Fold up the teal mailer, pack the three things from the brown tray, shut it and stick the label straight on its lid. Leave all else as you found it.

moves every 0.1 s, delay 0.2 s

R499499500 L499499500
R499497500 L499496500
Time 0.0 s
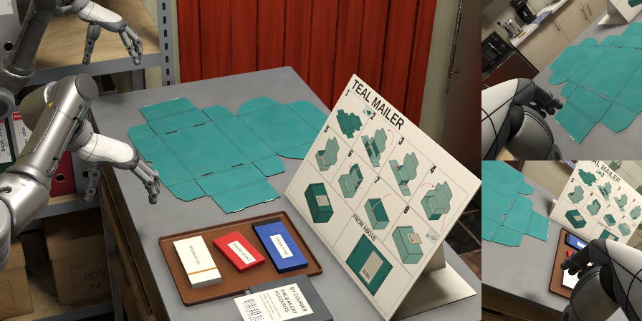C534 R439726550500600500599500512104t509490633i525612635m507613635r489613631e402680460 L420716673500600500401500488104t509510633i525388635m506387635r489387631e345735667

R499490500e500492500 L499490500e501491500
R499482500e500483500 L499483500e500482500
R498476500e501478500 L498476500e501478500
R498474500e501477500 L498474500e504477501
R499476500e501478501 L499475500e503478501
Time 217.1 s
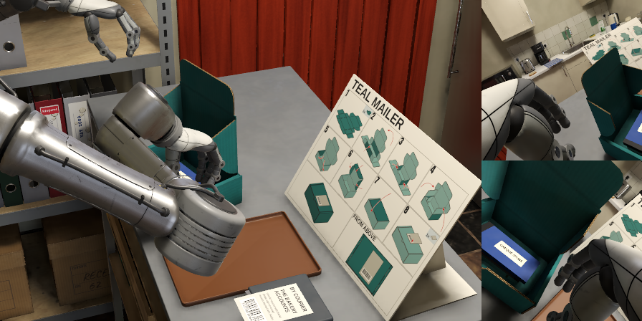C534 R475724556501600491572506569033t514526634i525575636m507575636r489575631e484673457 L433691635530594483405527484022t516466633i524429635m506427635r488426631e315688631

R526490500481466512500t501505500i500495500m500494500r500495500 L537479488502492505500i500497501
R525490501487468516500t501504500i500496500r500497500 L536481482502490506500
R525492502493470519500t500503499i500497499m500498499r500497500 L536484477502489506500
R526493505500473521500t501512496i499493497m500496498 L535487475502489506500
R528496512508477523500t500502500i500499500m500499500 L534490472502489507500
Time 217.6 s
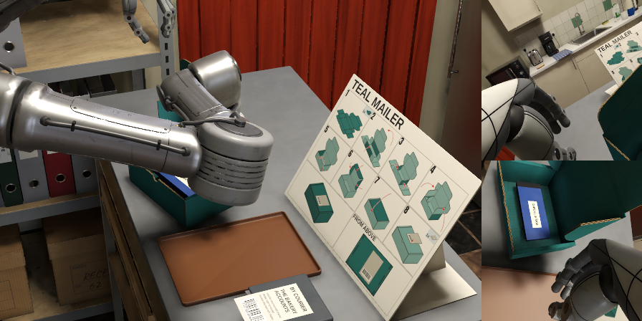C534 R492720551504589454513545588011t516536635i525564636m507563636r489564631e493649464 L454679631523597489406519473029t515471634i525427636m506427636r488426631e342680634

R530500519514482523500t500505499i500497500m500498500 L532492469502489507500
R531505528522489521500t500509497i499495499m500497499 L528496467502490507500
R530510535528495520500t500498501i500502500m500501500 L524500466502490506500
R521515538533499517500t499495502 L522502464502490506500
R508518540536500512500i501504501 L521503462502491506500
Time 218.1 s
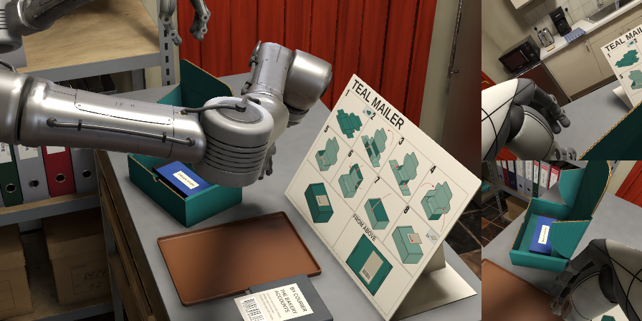C534 R508719560482594471462521590000t518544633i524558634m507560635r489563631e492650475 L472675616512599495412508454029t515472634i525427636m506427636r488426631e370673626

R489521539524501506500 L519508465502492505500e532491475
R473521539509500502500 L515515470502493505500e523488483
R466517536 L507521483501495503500e511494492
R467512529 L501524495e499500501
R471508519 L498523500e494500507
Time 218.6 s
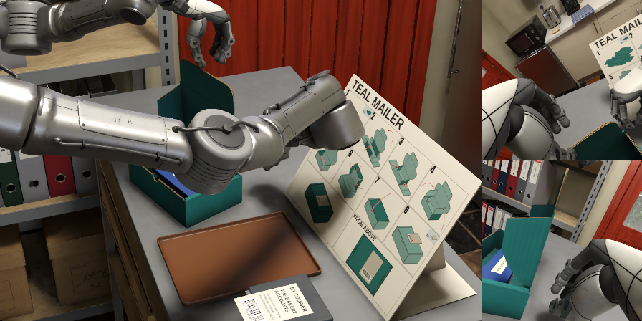C534 R509729584463592515462470587006t517540635i525562635m507562635r489563631e483666495 L484680597500600500420501440029t515472634i525427636m506427636r488426631e388667613

R474504511 L499519499e495501505
R483501503 L499511499
hold
L498500500
hold
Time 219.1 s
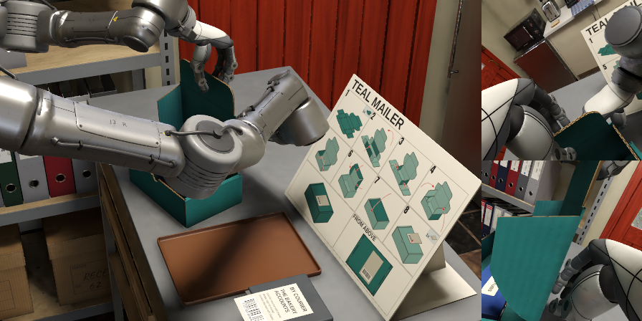C534 R496734594464592514461471588006t517540635i525562635m507562635r489563631e481671496 L484691596500600501421500438029t515472634i525427636m506427636r488426631e386668614

hold
hold
R497498500
R496498500 L498498500
hold
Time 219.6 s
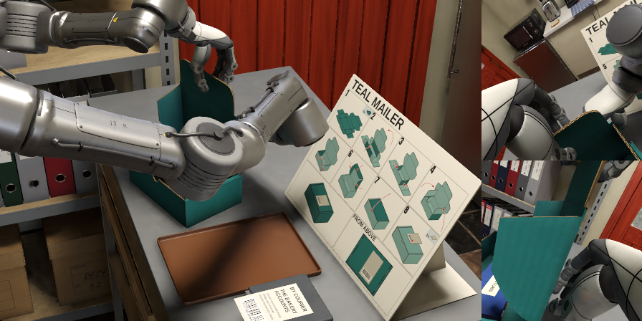C534 R496734594463592515461471588006t517540635i525562635m507562635r489563631e481671496 L484691596500600500421500438029t515472634i525427636m506427636r488426631e386668614

hold
R498498500
hold
Lt500499501i500503500m500503500r500502500
R497499498 Lt501495501i500506500m500506500r500505500
R496499497 L499499499t501495500
R496498497 Lt501494500i500506500m500506500r500505500
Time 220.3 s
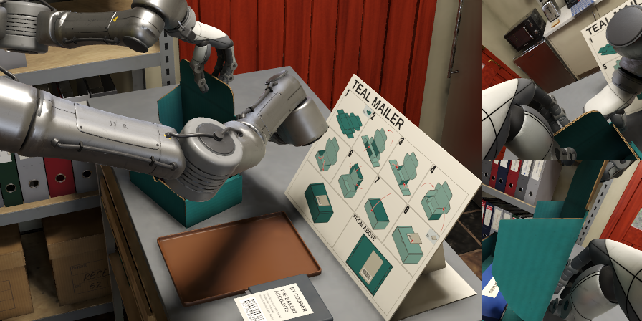C534 R495734594463592515461471588006t517540635i525562635m507562635r489563631e481671496 L484691596500600500421500438027t515471634i525428636m506428636r488427631e386668614

R497498498 Lt501494500i500506500m500506500r500505500
Lt501495500i500506500m500506500r500505500
L498499500501500498500t501495500i500506500m500506500r500505500
L496500499508500489500t501495500i500506500m500506500r500505500
R497498499 L494501497516500480500t501495500i500506500m500506500r500505500
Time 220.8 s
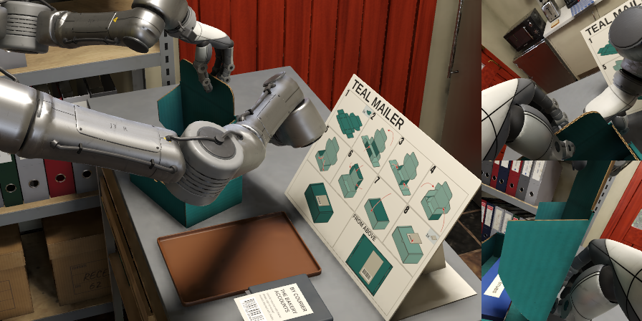C534 R494734593463592515461471588006t517540635i525562635m507562635r489563631e481671494 L484691596500600501421501438009t516463635i525438636m506438636r488435631e386668614

R497498499 L491503495519500477500t501495500i500505499m500505499r500505500
L490504493519500476500t500498499i500503499m500502499r500506500e479521503
L490506493518500476500t502484494i498509496m500505497r500508500e480520502
L490508493518500477500t504470485i496517492m500509494r500505498e482519500
L491510493517500478500t505460478i495523489m499512493r501508496e485518497
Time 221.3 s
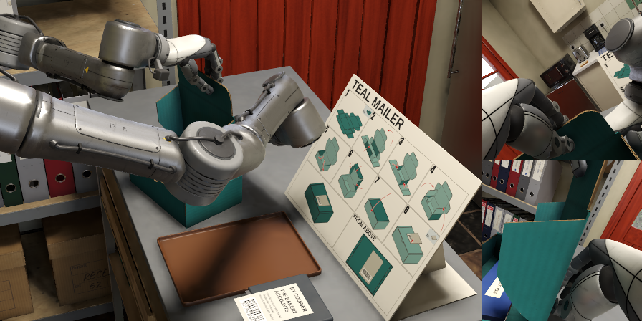C534 R494734593463592515461471588006t517540635i525562635m507562635r489563631e481671493 L483691594537588529431547445001t517459635i525443636m506443636r488441632e377677616

L492512494516500480500t505461479i495522489r501510496e487515496
L492513495513500484500t505463480r501508496
L493514495510500488500t504464480r500509496
L495515496506500493500t504464480r500509496
L496515497502500497500t504464481r500508496
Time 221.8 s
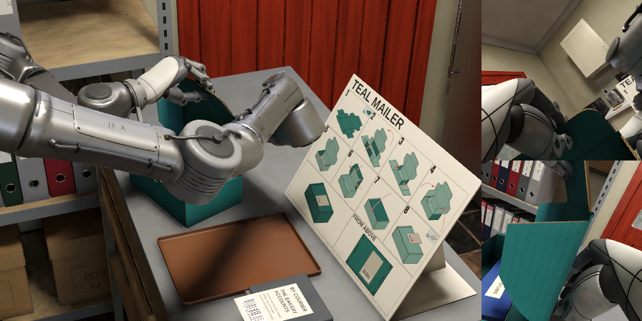C534 R494734593463592515461471588006t517540635i525562635m507562635r489563631e481671494 L479694592564558551454581464000t517456633i526443636m505443635r489442632e369686615

L497515498500500499500t504464481m501512494
L498514499t504464480
L499510500t504463480r500505498
Lt504462480r500504498
Lt504462480m498511495
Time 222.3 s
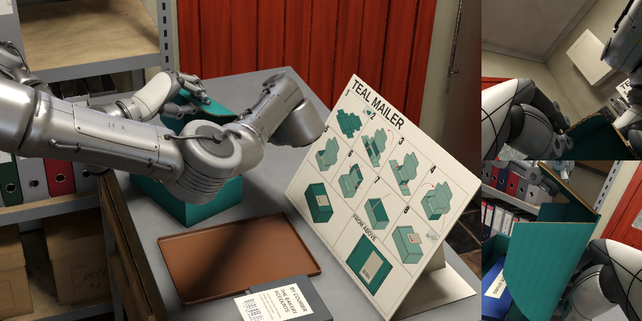C534 R494734593463592515461471588006t517540635i525562635m507562635r489563631e481671494 L477699590567552553459585468000t517457634i526444635m507443635r489444631e367689613

Lt504462480
Ri500499500 Lt505462479
Lt505462479
Lt505462479
R500500500 Lt504462479
Lt504462479
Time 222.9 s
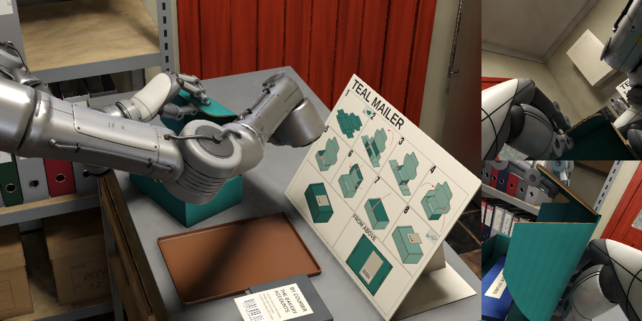C534 R494734593463592515461471588006t517539635i525562635m507562635r489563631e481671494 L477699590567552553459586468000t517457634i526444635m506443635r488444631e367690613

Lt504462479
Lt504462479
Ri500501500 Lt504462479
R500495500 L499507499t502480492i497511495m500506498r500502499
R501487501 L497512496t500499500i500501500m500501500r500501500
R501480501 L496517495t500501500i500499500m500499500r500499500e500505495
R499477499 L497519496e500505496
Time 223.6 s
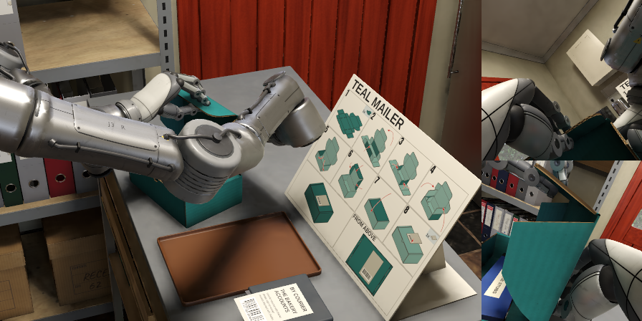C534 R494733593463592515461471588006t517539635i525562635m507562635r489563631e481671494 L477699590567552553459586468000t517458634i526444635m506443635r488444631e367690613

R498476498e508488493 L498518496t500498499i500501499m500502499r500499499e499505495
R497475497 L497516496i499502498m500504498
R496476496 L496515495t501497498i499500498m500503497r500496499
R494481495 L494514495t500500498i499495498m500501497r500491500
R492488494 L491514492t500503497i499493497m500499496r500489501
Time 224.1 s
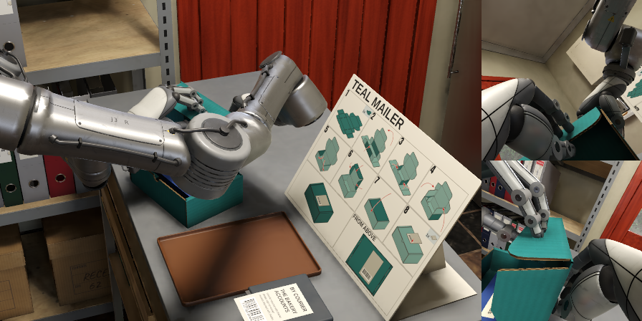C534 R494720593464592515461471588006t517539635i525562635m507562635r489563631e486665488 L475707588567551553460586468016t516466636i527436637m506432638r488441630e365693610

R490495493 L487514490t499507498i499489498m500497497r500488501
R488499491 L484515488t498511499i499488500m500492497r500488501
R486501490i500499500 L481517486t498511501i499490502m500489499r500488500e493509493
R485503489 L481518486m500491499e493509493
R485505490 L483518488i500499501m500496501e493510492
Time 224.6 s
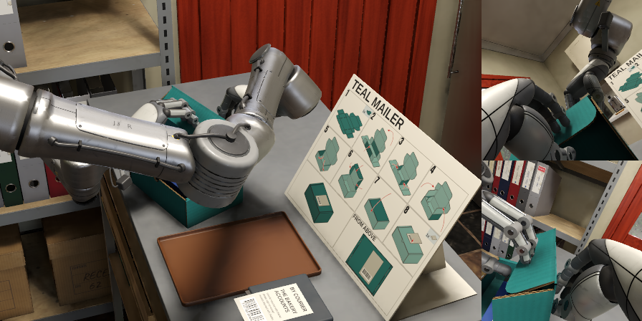C534 R490716590464592515462471588006t517540635i525562635m507562635r489563631e487664482 L470713583567552553459585468032t515473633i525424634m506425634r488426631e362697608

R486508491 L485520490i500502500m500501502e494510492
R487509492 L488520491i500503500
R488509492 L490520493
R490509493t500499500 L492518495i500503499
R491508495t500498500 L493515496
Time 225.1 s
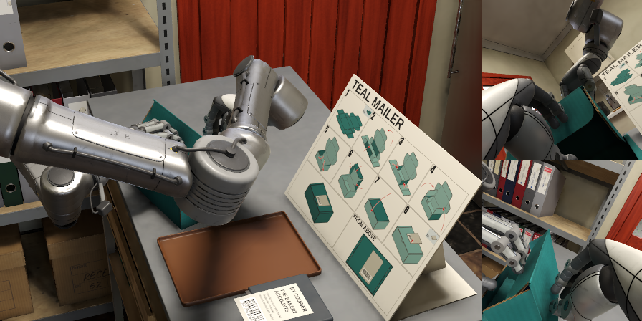C534 R484719584464592515461471588006t517540634i525561635m507562635r489563631e487666475 L461723576567552552459585468046t514480634i525417636m506418635r488418631e358703604

R492507496e499502498 L494513497
R494505497 L496509499i501499501
R496503498t500497500 L498505500i501498501
Lt498509501i501497501
Lt498511502i500496501m500498501
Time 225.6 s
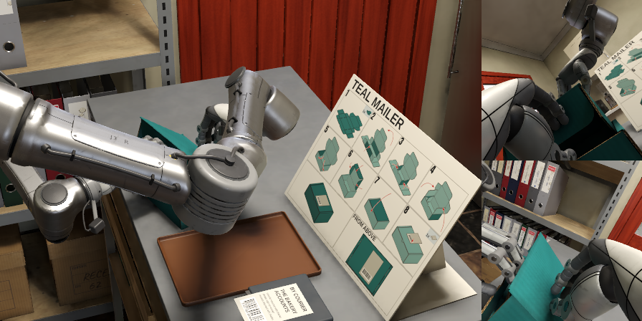C534 R480722582464592515461471587005t517540634i525561635m507562635r489563631e487668471 L457730574567552553459585468036t515473633i525422635m506420635r488418631e355706601

Rt499496501 Lt498513502i500495501
R496501498t499496502 L499502500t498514502
R492502495500502500500 L496502499500501500500t497516501i500495500m500498500
R490504493 L494504498500502500500t497518501i500494500
R491506494 L494507498t497519501
R492508496t499496501 L496510498t496522501i501493501m500497501
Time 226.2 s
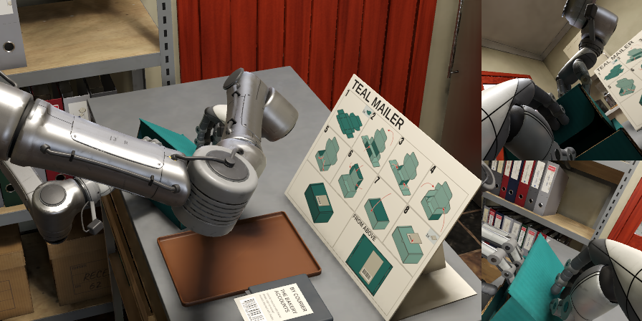C534 R480722581464592515462471588005t517540634i525561635m507562635r489563631e487668470 L457730573567553552458585468034t515471633i525422635m506420635r488418631e355706601

R492509496 L497512499t496525502i501493501e501501497
R492510496 L497513498t495530502
R491511495 L497513498t494535503m500495501
R491512495t499494502 L497513498t493541503i500493501
R492510496500501501500 L498507499t499503500
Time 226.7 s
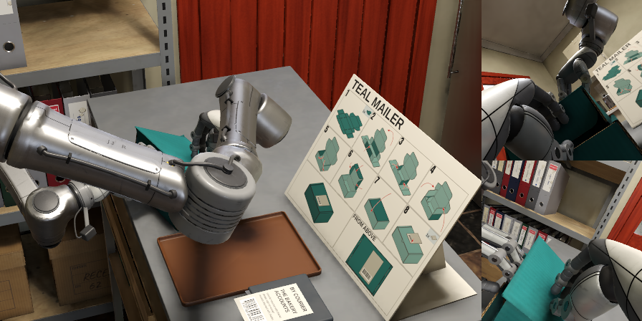C534 R477724579465592516463471588005t517541634i525561635m507562635r489563631e486669467 L454733571568552551459586469025t517462631i525420635m506421635r488418631e354706601

R492512496t499492502 L496501497t502486500m501494501
R491514495 L492493494t503482500
R491514496t498491502 L489488493t502488500m501493501
R492513497t498490502 L488487493i501494501
R495511497t498491502 L487488492i500499500m500501500
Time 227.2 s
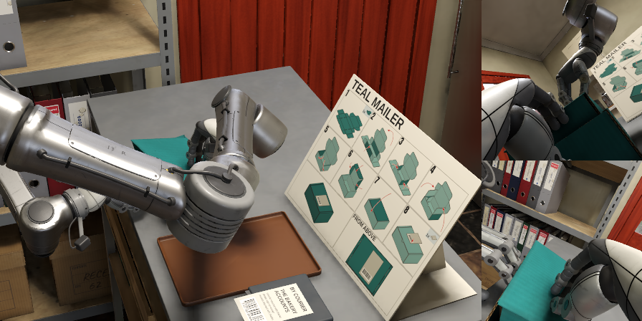C534 R475729577464592516464470588003t517542634i525561635m507562635r489563631e485671465 L451737569568553551458585468050t513485634i524420636m507419635r488418631e351709599

R497507498 L487488490i500504499m500503499e498499502
R498503499t499496501 L490490492i500505499m500504499
L495495497
Rt499497500
L499500501
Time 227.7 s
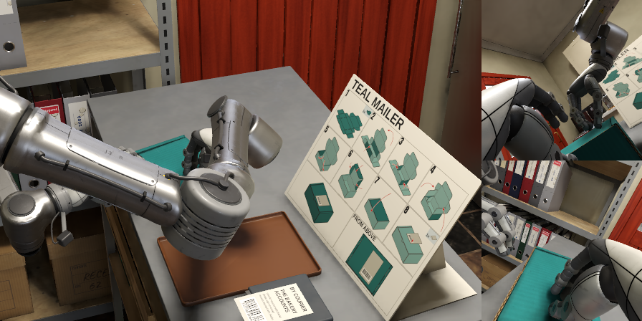C534 R473733576464592516464470588009t516537635i525561635m507562635r489563631e484673465 L445730564568553551458585468045t514480635i525418635m507418635r488418631e349709600

hold
Rt500497501
Rt500498501
L499500500
Rt500499501
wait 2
Rt500499500
R498498499t500498500i500501500m500501500r500501500 L498496501t500498500i500502500m500501500r500501500
R500477494t499494499i500505500m500505500r500504500 L496480503t501494500i500505500m500505500r500505500
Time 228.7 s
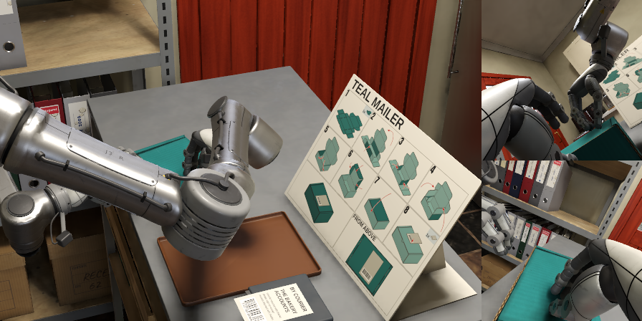C534 R473733576464592516464470588007t516538635i525561635m507562635r489563631e484673465 L445731564568553551458585468045t514480635i525419635m507419635r488418631e349709599

R505455485502501500500t499492499i500508500m500507500r500507500e511475479 L493463506499499502500e501492515
R508459466506504499500t499495499 L494458510494495510500t501494500i500505500m500505500r500505500e502494510
R510475448509508499500t500498500 L498462514489492520500t501495500i500505500m500505500r500505500e498504495
R511485439510516495500i500501500 L502476517490492526500i500505500m500505500r500505500e501507487
R510489438510523491500t500501500 L505488519492495527500t501491498i499505499m499502500e505507483
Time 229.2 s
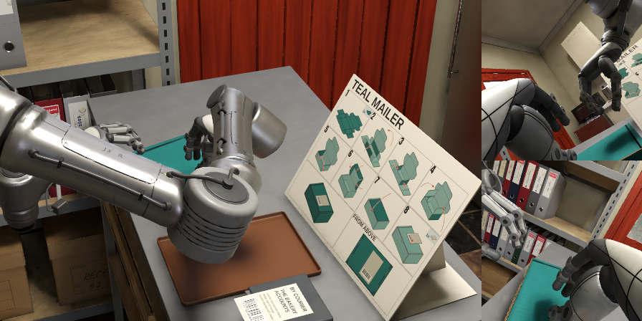C534 R476719566466591523467466588021t515531634i525569635m507568635r489569631e487665453 L443716568559564550450577461033t515473635i525425635m507424635r488424631e350707603

R507491447510521493500 L504496518493498524500t500499500i500501500r500501500e507503489
R505492457509518496500e478476449 L503499517494501520500t500501500m500501500
R506494461508517498500e472490454 L504500517495503518500
R507494454511517499500e462499451 L505500518493507520500
R508495444514517499500e458493450 L505500519492511522500
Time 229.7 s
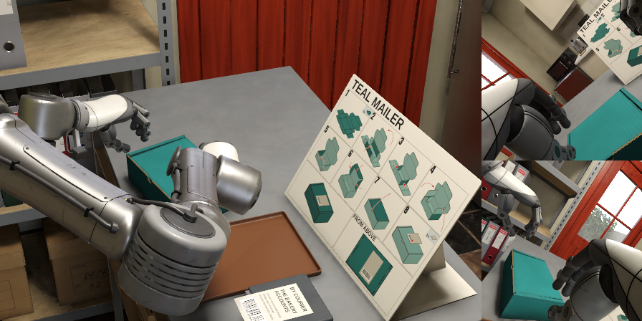C534 R483713537489588547495452588021t515532634i525569635m507569635r489570631e477650415 L444713577521589541424541449025t515469634i525429635m506428635r488428631e352709598

R510498439516516499500e471472463 L504500520491515521500
R513500439517513499500 L504500521490518518500
R516501440517510499500 L504501523490521515500
R516503440518506497500 L504501523489524512500
R515503439517501495500 L502501522489526507500
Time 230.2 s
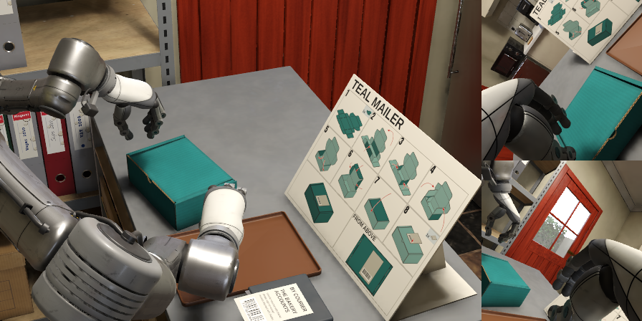C534 R490711507506571570517430570021t515532634i525569635m507569635r489570631e460639393 L446714587493597525405501470026t515470634i525428635m507429635r488428631e356701608

R515503438514495493500 L502501521489527502500
R516503439508490492500 L501501521490528498500
R517506442501486493500 L500502522490529494500
R520513447497485497500 L500502523491528489500
R522521453496486501500 L500503523492527487500
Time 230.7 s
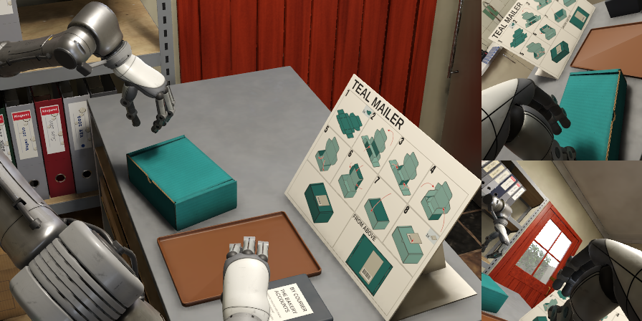C534 R499711475507553585505415553021t515532634i525569635m507569635r489570631e455638389 L448715599494599511403492522026t515470634i525428635m507429635r488427631e349691623

R519524460499493502500 L501503522494522496500
R514523468503500501500 L503503520497517507500
R508515481 L503501512499510507500
L500499504500503503500
R498499499500501499500
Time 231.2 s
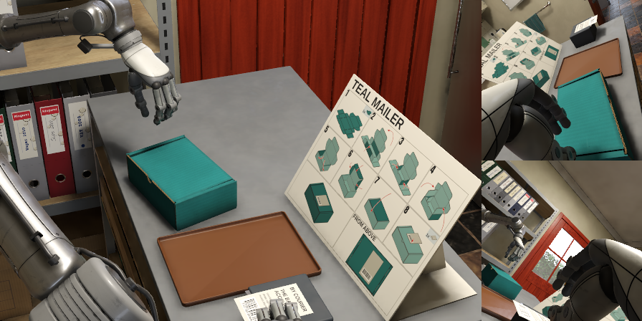C534 R509723452494553585497415553021t515532634i525569635m507569635r489570631e457656394 L451716610501600500421501561026t515470634i525428635m507429635r488427631e346679634

R497498500
hold
hold
hold
R499500500 L500500499
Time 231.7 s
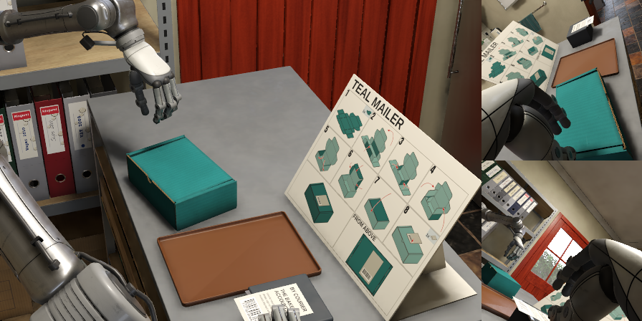C534 R509723452495553585497415553021t515532634i525569635m507569635r489570631e456656394 L450716610500600500421500561026t515470634i525428635m507429635r488427631e346679634

hold
hold
hold
R496512510
R494525520
R493527524e502523513
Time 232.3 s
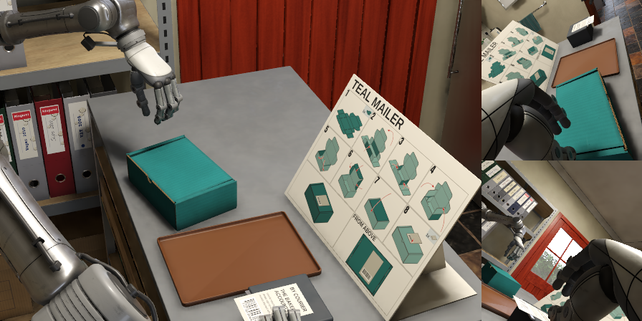C534 R509723452495553585497415553021t515532634i525569635m507569635r489570631e456657394 L451716610500600500421500561026t515470634i525428635m507429635r488427631e346679634

R492522525
R492513526
R492504524
R493500519
R494499515
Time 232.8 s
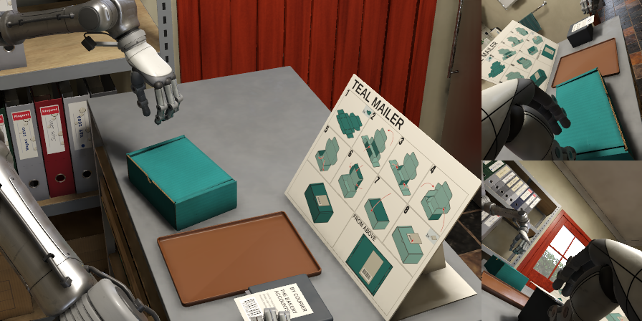C534 R506736465495553585497415553021t515532634i525569635m507569635r489570631e457667399 L451716610500600500421500561026t515470634i525428635m507429635r488427631e346679634

R494499514
R494499512
R496498507
hold
hold
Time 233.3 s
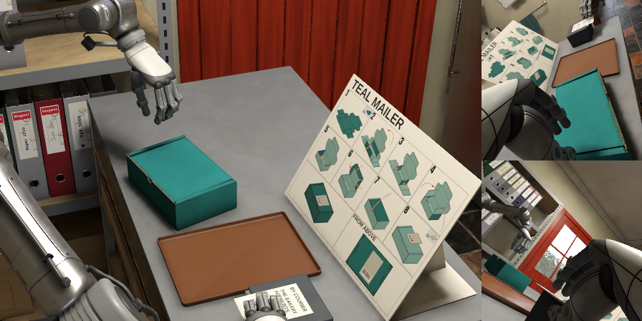C534 R503736474495553585497415553021t515532634i525569635m507569635r489570631e457667399 L451716610500600500421500561026t515470634i525428635m507429635r488427631e346679634

hold
hold
hold
R498498500
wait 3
Rt500503500i500497500m500497500r500496500
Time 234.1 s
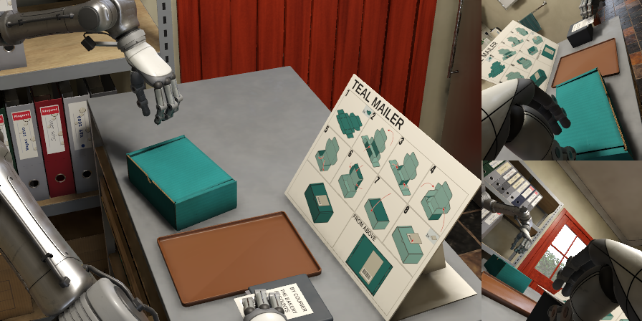C534 R503736474495553585497415553021t515532634i525569635m507569635r489570631e457666399 L451716610500600500421500561026t515470634i525428635m507429635r488427631e346679634

Rt501504500i500495500m500496500r500495500
Rt501504500m500495500r500495500
Rt501504500i500495500m500495500r500495500
Rt501504500i500495500m500495500r500495500
Ri500495500m500495500r500495500
Rt501504500i500495500m500495500r500495500
Ri500495500m500495500r500495500
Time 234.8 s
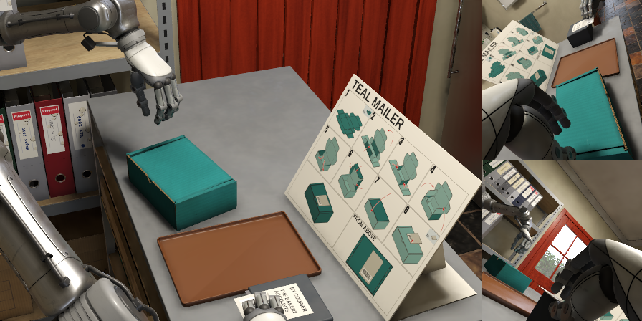C534 R503736474495553585497415553009t516538634i525563635m507562635r489562631e457666399 L451716610500600500421500561026t515470634i525428635m507429635r488427631e346679634

Rt501504500i500495500m499500500r500496500
Rt500501500i500499499m500499499r500497500
Rt500505498i499497498m500497498r500496500
Rt501509497i498494497m500495498r500497499
Rt501513495i498492497m499494498r500496498
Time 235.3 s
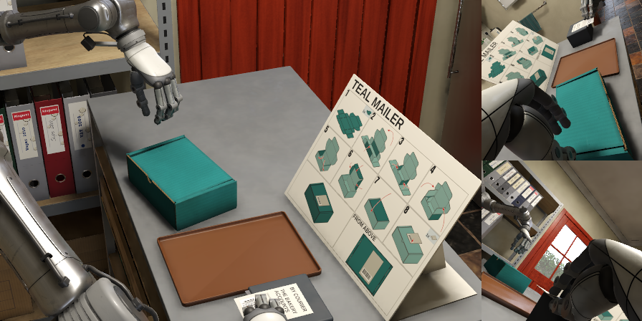C534 R503735474495553585497415553001t517541634i525558636m506559636r489556632e457666399 L451716610500600500421500561026t515470634i525428635m507429635r488427631e346679634

Rt501511496r500496498
Rt501511496
R498500500t500511496r500497499
Rt500511496
Rt500511496
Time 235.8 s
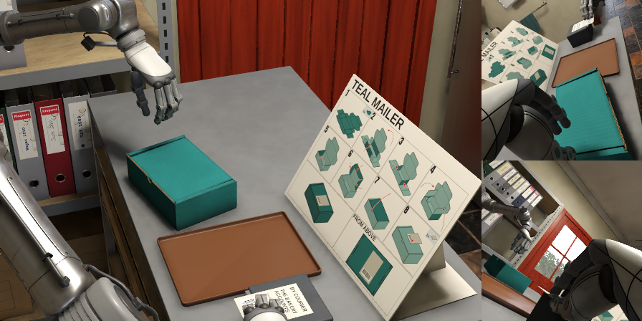C534 R503735474495553585497415553000t517543633i525556635m506558635r488555632e457666399 L451716610500600500421500561026t515470634i525428635m507429635r488427631e346679634

Rt500511497
Rt500511497r501496498
Rt500511496
R499493501t499510496
R500482501t499510496
R502474501t499511496m500495498r500497499
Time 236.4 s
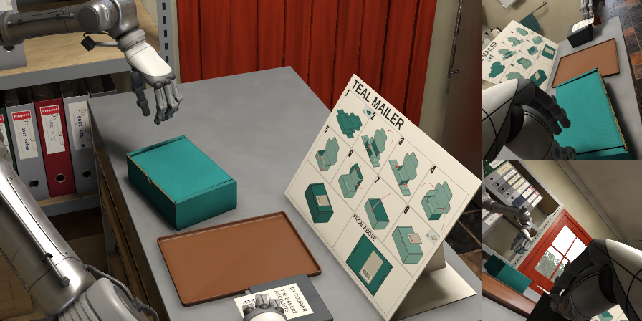C534 R503735474496553585497415553000t517543634i525556635m506558636r489555632e457666399 L451716610500600500421500561026t515470634i525428635m507429635r488427631e346679634

R503471501t499511496m500497498
R505471502t499511496
R507472503t499511496m500498499
R507473503t499511496
R506472503t499511496e507479500
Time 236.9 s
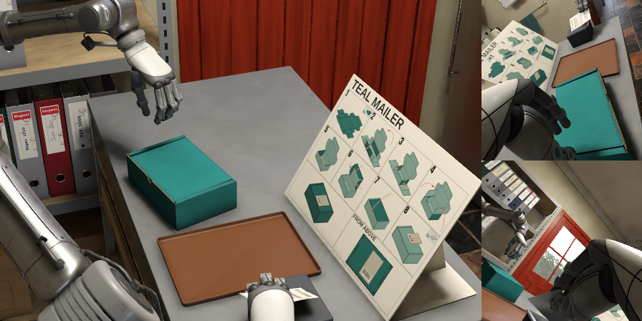C534 R505723475496553585497415553000t517544633i525556635m506556634r489553631e458656395 L451716610500600500421500561026t515470634i525428635m507429635r488427631e346679634

R504478502t499511496
R501490501t498511496
R499497500t498511496
Rt498511496
Rt498511496
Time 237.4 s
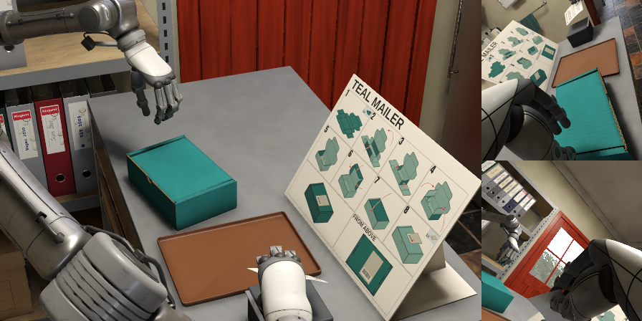C534 R508712476495553585497415553000t517544633i525556635m506556635r489553631e460646395 L451716610500600500421500561026t515470634i525428635m507429635r488427631e346679634

R493499512500499500500t498511496
R482499534500497500500t498511496
R475499549500496500500t498511496
R473499553500496500500t498511496
R472499553500496500500t497511496
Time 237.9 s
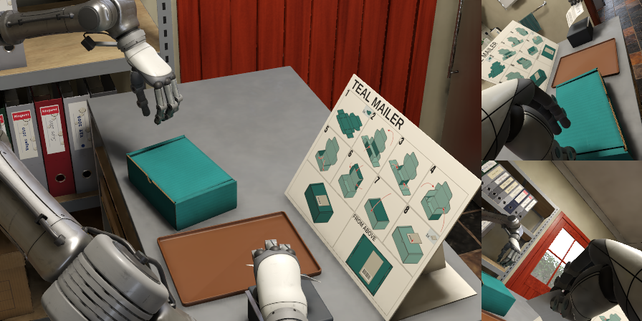C534 R505712483494553585496415553000t517544633i525556635m506556635r489553631e461647395 L451716610500600500421500561026t515470634i525428635m507429635r488427631e346679634

R472499552500497499500t497511496 L499499500
R472499552500497499500t497511496
R473499552500496500500t497511496
R473499552500496500500t497511496e510524522
R472500553500496500500t497511496r500498499e510524524
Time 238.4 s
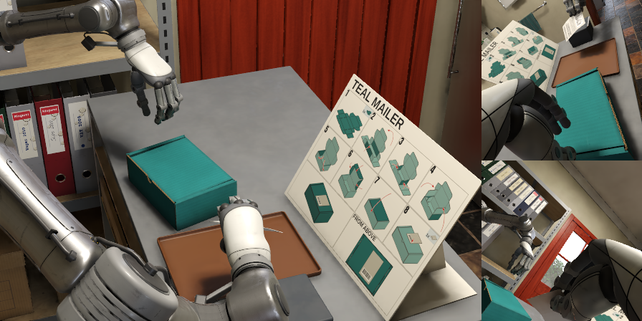C534 R491712512488553584492415552000t517544633i525556635m506556635r489553631e463657400 L451716610500600500421500561026t515470634i525428635m507429635r488427631e346679634

R472499553500496500500t497511496
R472499552500496500500t497511496
R472499552500497500500t497511496
R473500552500497500500t496511496
R473499551500496500500t496511496
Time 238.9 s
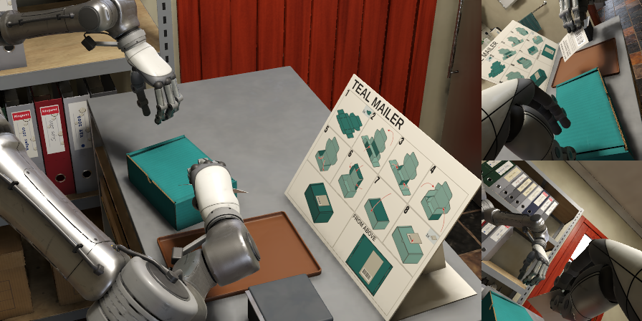C534 R475713544481553583488415551000t517544633i525556635m506556635r489553631e468674417 L451716610500600500421500561026t515470634i525428635m507429635r488427631e346679634

R474499549500496499500t496511496
R478500543499497499500t496511496
R481500535499498500500t496511496
R486499524500499500500t496511496
R493499510t496510496
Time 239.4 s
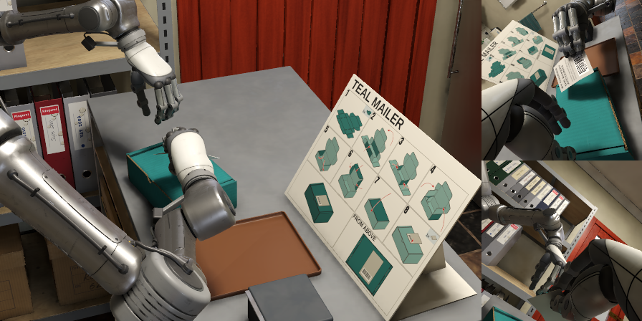C534 R464713568476553581485415551000t517544633i525556635m506556635r489553631e470684433 L451716610500600500421500561026t515470634i525428635m507429635r488427631e346679634

Rt496510496m500499500
Rt495511496
Rt495511496
Rt495510496
R499501501501499499500t495510496
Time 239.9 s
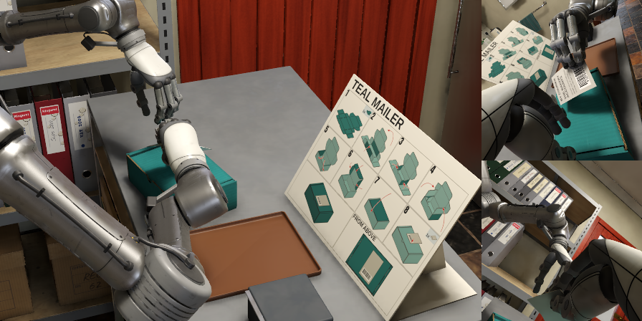C534 R460713575475553581485415551000t517544633i525556635m506556635r489553631e470687439 L451716610500600500421500561026t515470634i525428635m507429635r488427631e346679634

R499512503505495491500t495510496 L500500500500502500500
R500524505510492484500t495511496 L502500500500504500500
R500526505510491484500t495511496 L503501500500505500500
R499521504508492487500t495510496 L503501500500505500500
R499517502505495491500t495510496 L503501500500504500500
